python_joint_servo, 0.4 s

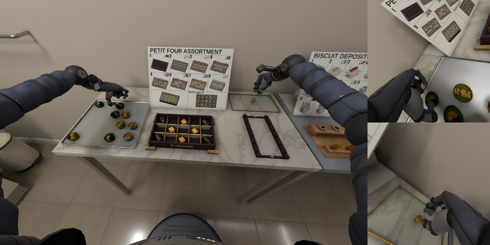R joints 84 42 -78 54 72 -57 16, 741 -377 77, 1 0 -100, 100 -3 1, 14, tips 15 32 124, 24 62 125, 7 61 125, -10 40 66, -21 39 59. L joints 90 54 -98 66 110 -49 -29, 663 366 44, 0 0 -100, -83 55 0, 29, tips 15 -17 107, 16 -78 108, 6 -44 74, -9 -40 66, -21 -39 60. Torso joints 629. Base. Head 2 48. Camera 129 3 489, 67 3 -74, 4 -100 0
right.servo_j([1.460, 0.733, -1.363, 0.946, 1.260, -0.998, 0.275])
right.gripper.move(0.014)
right.move_thumb(0.015, 0.032, 0.124)
right.move_index(0.024, 0.062, 0.125)
right.move_middle(0.007, 0.061, 0.125)
right.move_ring(-0.010, 0.040, 0.066)
right.move_little(-0.021, 0.039, 0.059)
left.servo_j([1.567, 0.947, -1.702, 1.158, 1.928, -0.858, -0.509])
left.gripper.move(0.029)
left.move_thumb(0.015, -0.017, 0.107)
left.move_index(0.016, -0.078, 0.108)
left.move_middle(0.006, -0.044, 0.074)
left.move_ring(-0.009, -0.040, 0.066)
left.move_little(-0.021, -0.039, 0.060)
torso.move(0.629)
base.move(0.000, 0.000, 0.000)
head.move(0.040, 0.837)

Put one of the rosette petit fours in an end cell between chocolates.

right.servo_j([1.461, 0.733, -1.363, 0.947, 1.260, -0.998, 0.275])
right.move_index(0.024, 0.062, 0.126)
left.servo_j([1.514, 0.928, -1.670, 1.078, 1.966, -0.858, -0.609])
left.move_thumb(0.015, -0.018, 0.107)
left.move_ring(-0.010, -0.040, 0.066)
